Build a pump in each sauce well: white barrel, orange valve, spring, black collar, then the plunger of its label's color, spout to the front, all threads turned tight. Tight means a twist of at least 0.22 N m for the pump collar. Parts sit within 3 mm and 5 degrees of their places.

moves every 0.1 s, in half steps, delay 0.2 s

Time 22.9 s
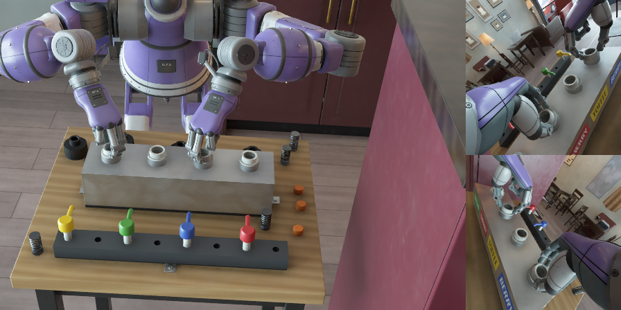C538 R444708517501600499556499417030t515524624i524570625m506569625r490543556e363687560 L494708516499600499547501588031t514477624i524431625m506431625r490457555e572677572

R472432502502500501500t500493500i500506500m500507500r500499505 L541454481500494500500t500502500i500496500m500497500r500501502
R449432502i500505500r500499505 L573466464500492500500r500501505
R442460502t500497500m500503500r500499506 L593484454501488498500t501502500r500501505
R450492501r500499505 L598500450501488498500t501501500r500501505
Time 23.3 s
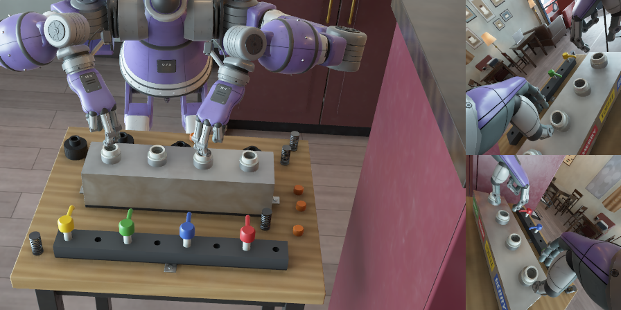C538 R437695517501600500556499417043t515518624i524576625m506576625r490541561e362682561 L505700511499600499543501590036t514478624i524427625m506427625r490458559e574675575

R470506500502500501500r500499504 L598512450500486500500r500501505
R490504500 L600518451500484500500r500501505
Rt500499500r500500501 L596528454498484499500e514510518
Rr500500501 L590540454500486497500e513512517
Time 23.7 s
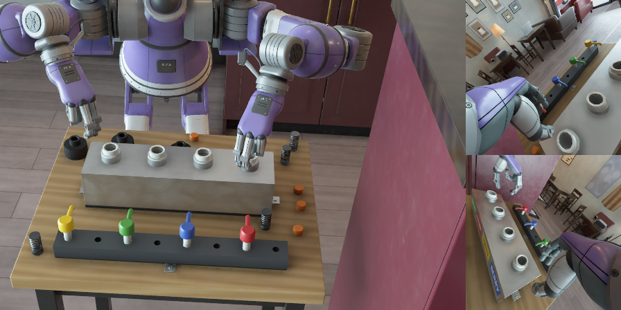C538 R432696517500600500556500417045t515517624i524577625m506577625r490540565e358682566 L524702502499600500534501594037t515479624i524427625m506427625r490459564e578677580

L582554459501486498500e509518511
L574568463500486500500
L558582471500486500500
L541592481498488499500
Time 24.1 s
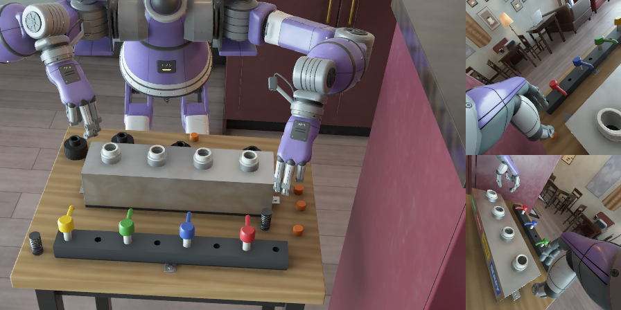C538 R432695517500600500556500417046t515517624i524577625m506577625r490540566e358682565 L541713493500600500525500597037t515479624i524427625m506427625r490460566e580681582

L523582489498492499500
L511562495500494500500
L501532498
hold
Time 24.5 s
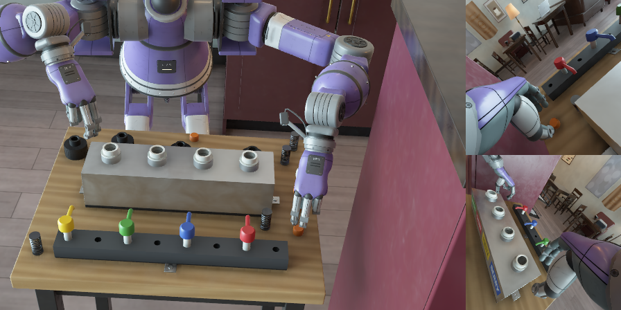C538 R432696517500600500556500417046t515516624i524577625m506577625r490540566e358682565 L547729490500600500518500598037t515479624i524427625m506427625r490460566e580688583

hold
hold
L500512497
L501524496t500498500i500503500m500503500
L500532497t500492500i500509500m500509500e500504503
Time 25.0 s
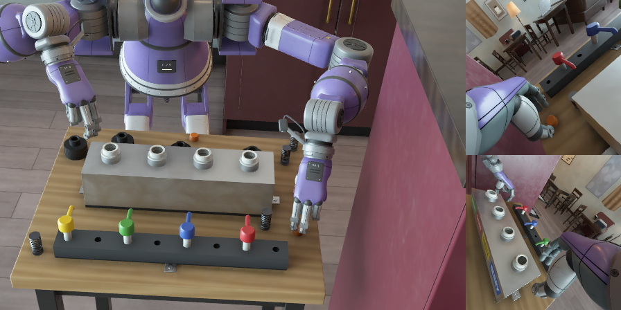C538 R432696517500600500556500417046t515516624i524577625m506577625r490540566e358682565 L547731490500600500518500598037t515479624i524427625m506427625r490460566e580689583

L500528500t500488500i500512500m500512500
L500520500t500489500i500511500m500511500
L500514500t500496500m500506500
L500506500t500500499i500502499m500501499
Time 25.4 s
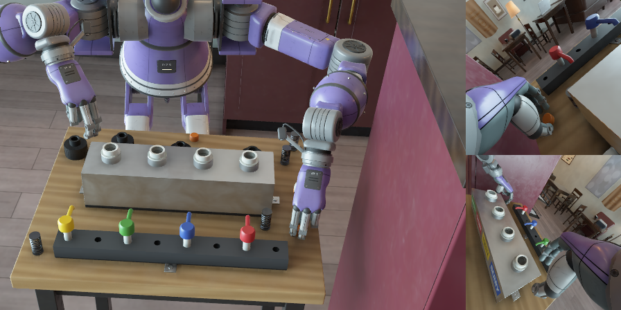C538 R432696517500600500556500417046t515516624i524577625m506577625r490540566e358682566 L547737490500600500517500598017t515470625i524438626m506438626r490460566e580690583

Lt501495498i499503498m500501498r500500499
Lt501489497i499504498m500503498r500500497
Lt501488497i499505499
Lm500504499r500500497
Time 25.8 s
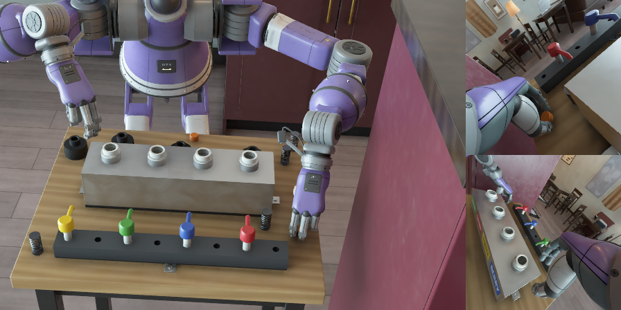C538 R432696517500600500556500417046t515516624i524577625m506577625r490540566e358682566 L547738490500600500518500598017t515470624i524439625m506439625r490460565e580690583

L500496500i499507498r500500497
L500474500m500505498
L497446500498502499500r500500497
L488420503498506499500
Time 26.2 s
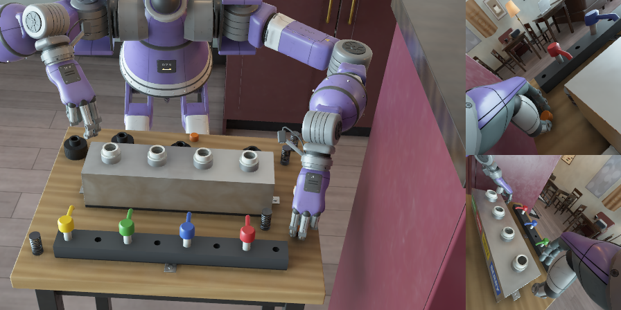C538 R432696517500600500556500417046t515516624i524577625m506577625r490540566e358682566 L547737490500600500518500598015t515469624i524438626m506439625r490459561e580689583

L477404508500506500500t502490497i498506498r500499497
L461404513502508501500
L446410520500508500500e491460486
Re499496502 L432420525500510500500r500499498
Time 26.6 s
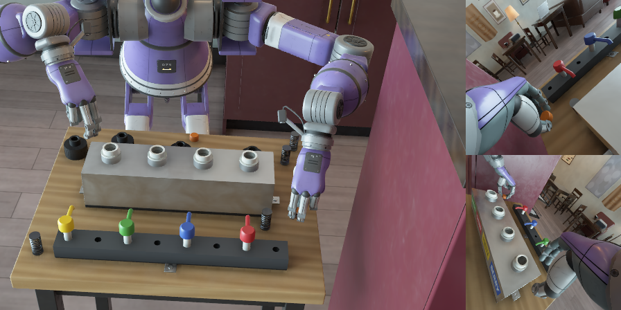C538 R432696517500600500556500417046t515516624i524577625m506577625r490540566e358682566 L544720491500600499521501598015t515469624i524439625m506439625r490459558e579684582

L422430529500510500500
L410442531500510500500
L406458533503510500500
L402464535502510501500
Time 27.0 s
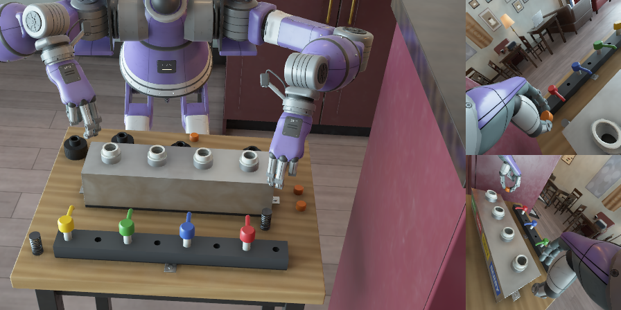C538 R432695517500600500556500417046t515516624i524577625m506577625r490540566e358682566 L529703496500600499528501596015t515469624i524438625m506440625r490458556e576676578

L400472536500510500500
L398480537500510500500
L396486538500510500500e462476467
L396492538500510500500
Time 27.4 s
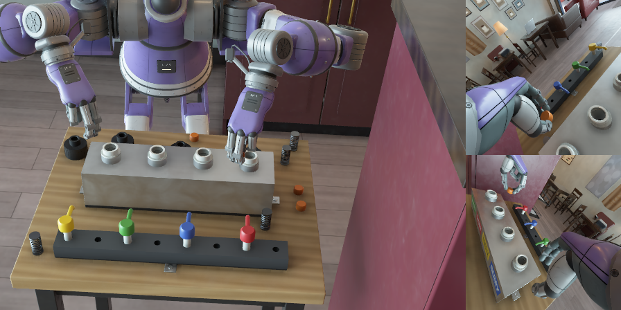C538 R432696517500600500556500417046t515516624i524577625m506577625r490540566e358682566 L508697504500600499535500594015t515469624i524438625m506440625r490458556e570673571

L393496538502510501500
L396498538500508503500
L400502536499508502500
L420506528
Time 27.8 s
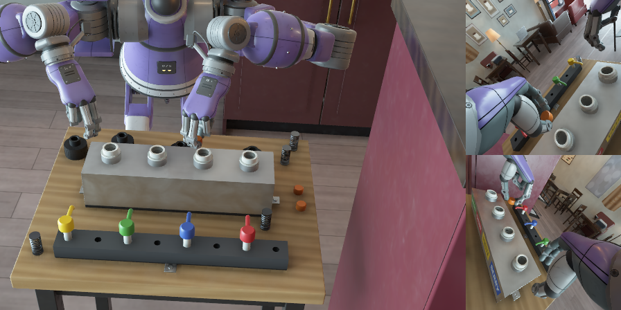C538 R432696517500600500556500417046t515516624i524577625m506577625r490540566e358682565 L483695513500600500542500591015t515469624i524438625m506440625r490458556e560669563

L443510520500504500500e463488480
L470508510
L489504505
L500504500502500501500
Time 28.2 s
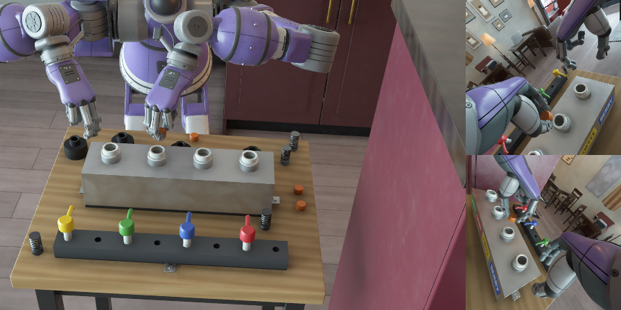C538 R432695517500600500556500417046t515516624i524577625m506577625r490540566e358681566 L470696517500600499545501590015t515469624i524438625m506440625r490458556e552666558

hold
L501502498
L500518500
L500534500t501490497m500503499r500499500
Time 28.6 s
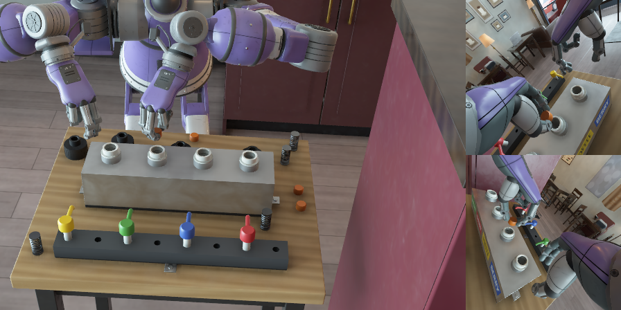C538 R432696517500600500556500417046t515516624i524577625m506577625r490540566e358682566 L470697517500600500545501590015t515469624i524438625m506440625r490458556e552667558

L501538498
L501532498
L500526500
L500520500
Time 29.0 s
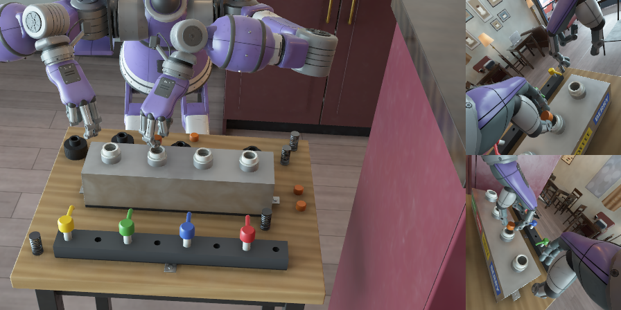C538 R432696517500600500556500417046t515516624i524577625m506577625r490540566e358682566 L470703517500600500545501589015t515469624i524438625m506439625r490457556e553671558

hold
L502504501
hold
hold
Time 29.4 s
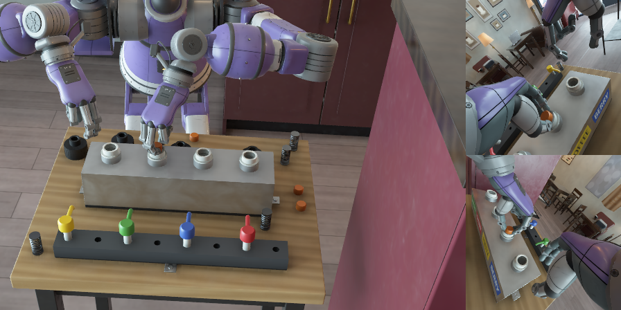C538 R432696517500600500556500417046t515516624i524577625m506577625r490540566e358682566 L470706517499600499545501590015t515469624i524438625m506439625r490457556e553672558

L500504500t500493498i499505498m500503499
Lt500497500i500502500m500501500
Lt500501500i500499500m500499500
Lt500501500i500498500m500498500
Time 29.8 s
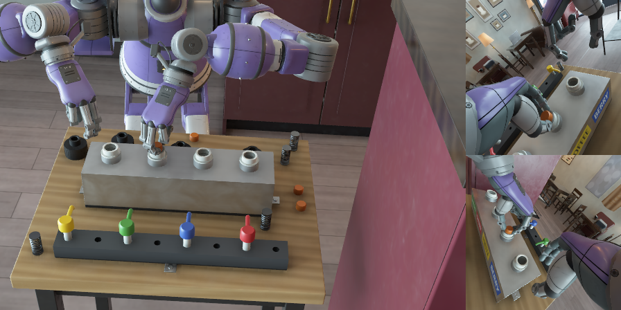C538 R432696517500600500556500417046t515516624i524577625m506577625r490540566e358682566 L470706517499600499544501590016t515470624i524438625m506439625r490457556e553672558

Lt500501500i500497500m500498500
L500500500t500502500i500497500m500497500
L502478501t500506500i500493500m500491501r500501502
L512456501500498500500t500508500i500491500m500487501r500501505
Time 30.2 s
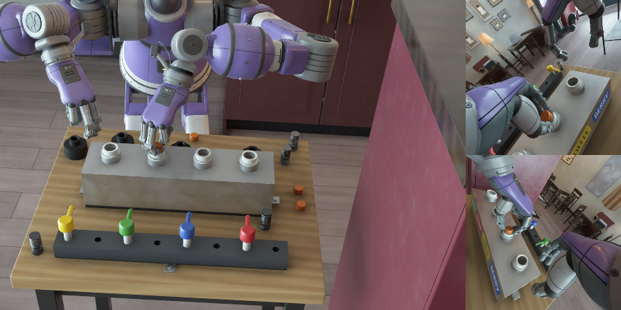C538 R432696517500600500556500417046t515516624i524577625m506577625r490540566e358682566 L470706517500600499544501590020t515472624i524436625m506438625r490457556e553672558

L548454503500494500500i500493500m500491500r500503507
L585464505500492500500m500496500r500502507e560486544
L610482509500490500500r500501505e580496561
L613494508500488500500m500501500r500500503
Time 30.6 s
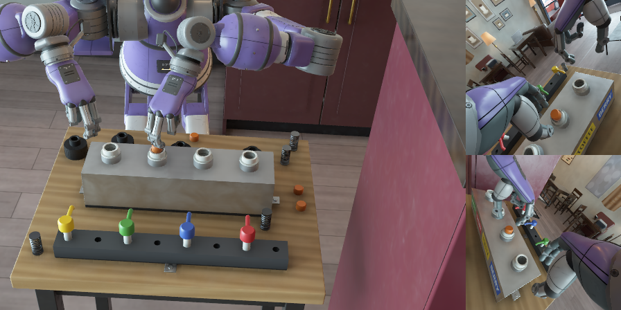C538 R432696517500600500556500417046t515516624i524577625m506577625r490540566e358682566 L482698518500600499541501591037t514479624i524427625m506426625r490460563e560669563

L611498507501488498500
L613500508501488498500r500500501
L614500507501486498500
L613502508500486500500
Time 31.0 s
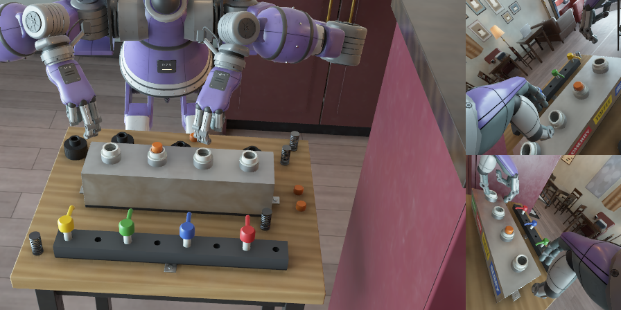C538 R432696517500600500556500417046t515516624i524577625m506577625r490540566e358682566 L503697519500600499533501594038t514480624i524427625m506427625r490460565e575672577

L610506509500486500500e546514576
L610512509501486498500e541512577
L607526506501486498500e534516572
L600544506500486500500
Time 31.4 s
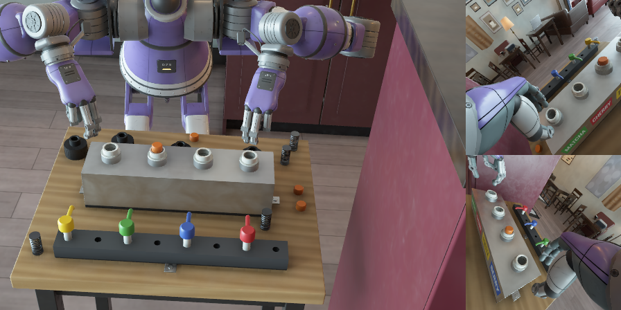C538 R432696517500600500556500417046t515516624i524577625m506577625r490540566e358682566 L527699521500600499523501597038t514480624i524427625m506427625r490460566e585676594

L585566505500486500500
L569582503501488498500
L550596502501488498500
L533600502500490500500
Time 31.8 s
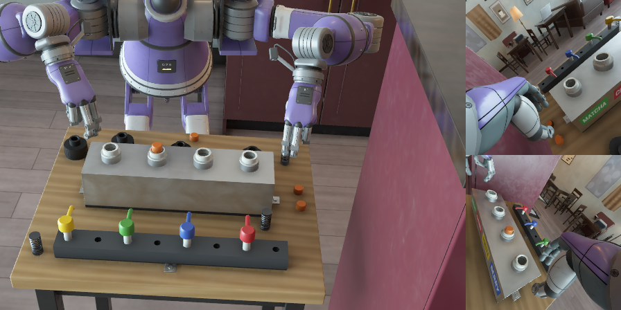C538 R432696517500600500556500417046t515516624i524577625m506577625r490540566e358682566 L545711523500600500514500599038t514480624i524427625m506427625r490460566e590681607

L516584502500494500500
L506566502500496500500
L502538501
hold
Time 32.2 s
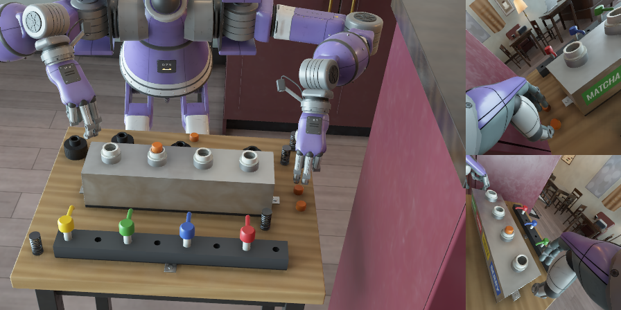C538 R432696517500600500556500417046t515516624i524577625m506577625r490540566e358682566 L550729523500600500509500600038t514480624i524427625m506427625r490460566e591685612

hold
hold
L500512497
L500524497t501498500i500503500m500503500
L500530497t501492500i500508500m500508500
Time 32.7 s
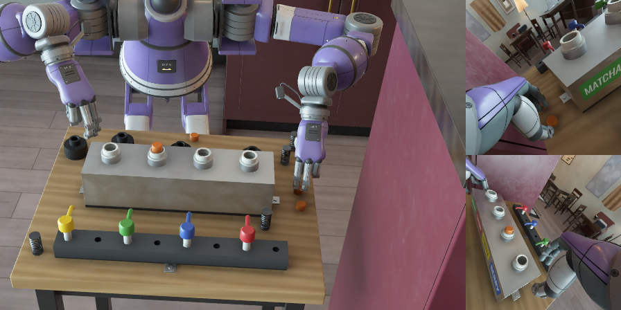C538 R432696517500600500556500417046t515516624i524577625m506577625r490540566e358682566 L550731523500600500508500600038t514480624i524427625m506427625r490460566e591685612

L500526500t500489500i500512500m500512500
L500520500t500489500i500511500m500511500
L500512500t500495500i500506500m500505500
L500506500t500501500i500501500m500501500
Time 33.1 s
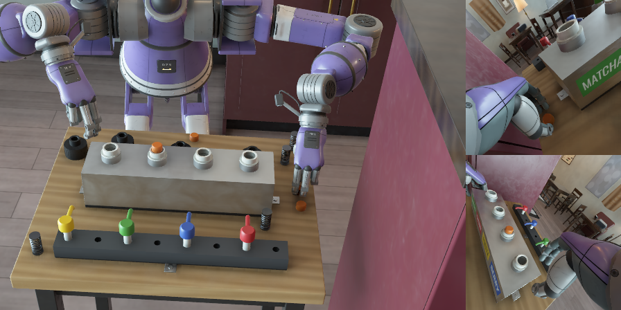C538 R432696517500600500556500417046t515516624i524577625m506577625r490540566e358682566 L550737523500600500508500600020t515471624i524436626m506436625r490460566e591687612

Lt501496498i499501499m500502498r500500499
Lt501491497i499503498m500504497r500500497
Lt501489497i499504499m500505498
Li499504499r500500497
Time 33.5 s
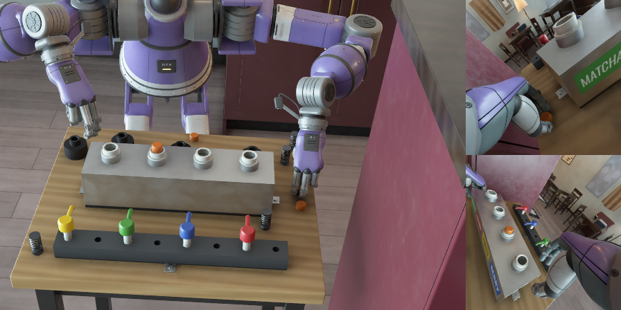C538 R432696517500600500556500417046t515516624i524577625m506577625r490540566e358682566 L550738523500600500508500600017t515471624i524439625m506439625r490460565e591687612

L500496500i499505499r500500497
L500476500
L500452500r500500497
L496426499500502500500
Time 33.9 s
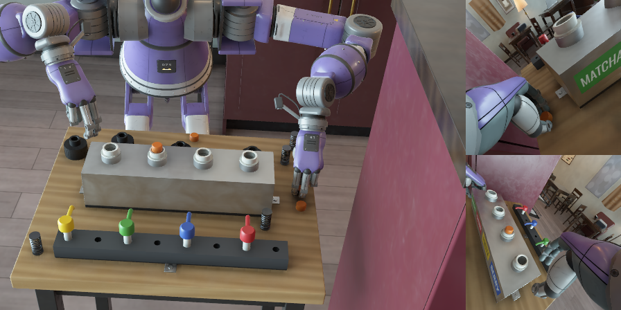C538 R432696517500600500556500417046t515516624i524577625m506577625r490540566e358682566 L550737523500600500508500600016t515470624i524439625m506439625r490460561e591686612

L491408499500504500500r500499497e499474487
L487400498500506500500e496474482
L480398497500506500500
L466406495500506500500r500499498
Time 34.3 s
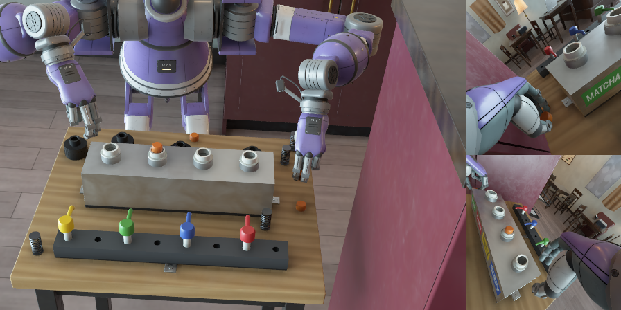C538 R432696517500600500556500417046t515516624i524577625m506577625r490540566e358682566 L549721523500600500510500599016t515470624i524439625m506439625r490459558e591682610

L452408495500506500500
L436424493500506500500
L420440491500508500500
L407468489500508500500e468472432
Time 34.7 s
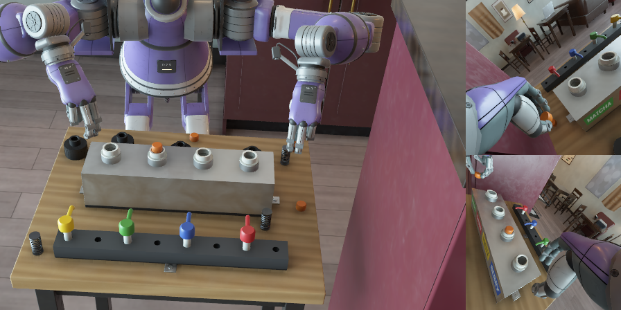C538 R432696517500600500556500417046t515516624i524577625m506577625r490540566e358682566 L541701522500600500514500599016t515470624i524439625m506439625r490458556e588677600

L399488489500506500500e463476431
L394498489500506500500e461480432
L397500489500506500500e453480431
L399500489499506502500
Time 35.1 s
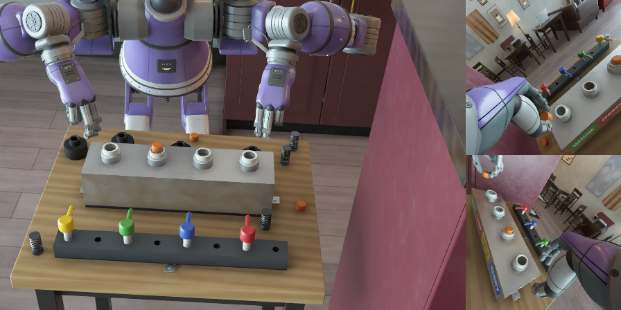C538 R432696517500600500556500417046t515516624i524577625m506577625r490540566e358682566 L521695519500600500520500598016t515470624i524439625m506439625r490458556e580673585

L403502491499506502500
L420508491
L448512494500502500500
L475510497t499490498r500499500
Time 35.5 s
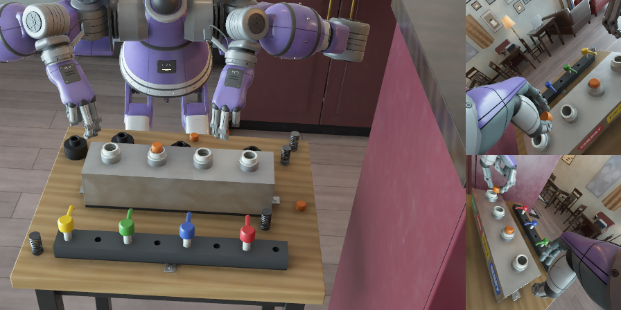C538 R432696517500600500556500417046t515516624i524577625m506577625r490540566e358682566 L500695517500600499524501597016t515470624i524439625m506439625r490458556e570669572

L493504500
hold
hold
L498518499
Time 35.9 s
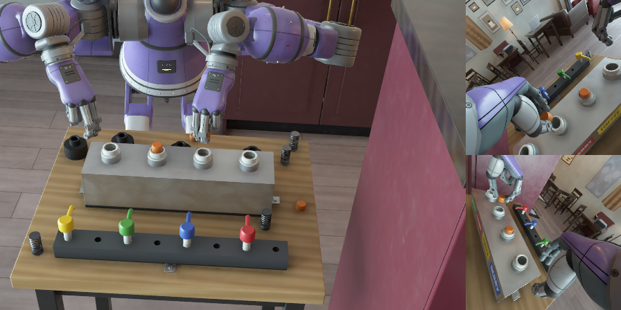C538 R432696517500600500556500417046t515516624i524577625m506577625r490540566e358682566 L495697516500600499524501597016t514469624i524439625m506438625r490457556e568670570

L495534496
L497538498
L498532499
L500526500
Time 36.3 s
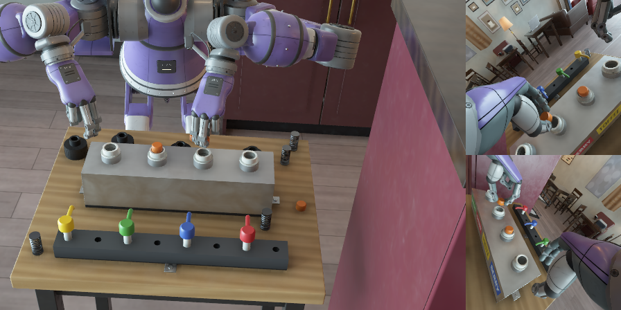C538 R432696517500600500556500417046t515516624i524577625m506577625r490540566e358682566 L494701516500600500524500597016t514469624i524439625m506438625r490457556e568672569

L502520501
L502510501
L500504500
hold
